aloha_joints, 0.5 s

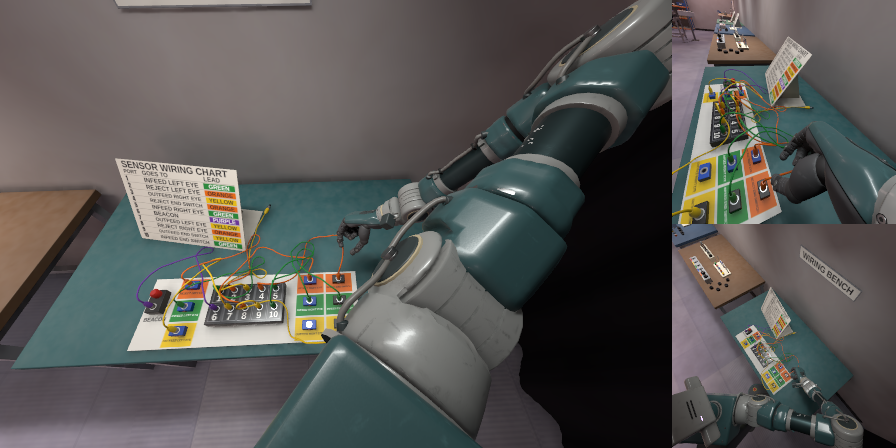R joints 24 113 -88 126 55 16 49, 257 -329 194, 0 48 -88, 100 1 0, 12, tips 15 28 124, 15 66 125, 6 43 74, -10 40 66, -21 39 60. Torso joints 900. Base. Head -53 55. Camera 92 -64 751, 35 -45 -82, -80 -61 0
[0.424, 1.966, -1.533, 2.200, 0.966, 0.288, 0.850, 0.12, 0.015, 0.028, 0.124, 0.015, 0.066, 0.125, 0.006, 0.043, 0.074, -0.010, 0.040, 0.066, -0.021, 0.039, 0.060, 0.900, 0.000, 0.000, 0.000, -0.919, 0.957]

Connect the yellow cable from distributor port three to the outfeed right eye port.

[0.265, 1.832, -0.847, 2.194, 0.884, -0.381, 0.852, 0.12, 0.015, 0.028, 0.124, 0.015, 0.065, 0.125, 0.006, 0.043, 0.074, -0.010, 0.040, 0.065, -0.021, 0.040, 0.059, 0.900, 0.000, 0.000, 0.000, -0.919, 0.955]
